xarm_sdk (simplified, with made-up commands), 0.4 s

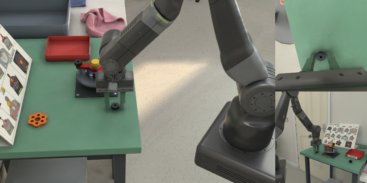R 451 132 855, 0 0 -100, 81 58 0, 34. Base. Camera -81 912 1705, 38 -66 -64, -85 -52 3
arm.set_servo_cartesian([451.4, 132.5, 855.5, -180.0, 0.1, 125.6])
arm.set_gripper_position(266)
base.move(0.0, 0.0, 0.0)

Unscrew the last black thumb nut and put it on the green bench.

arm.set_servo_cartesian([451.7, 131.9, 887.0, -179.9, 0.1, 107.7])
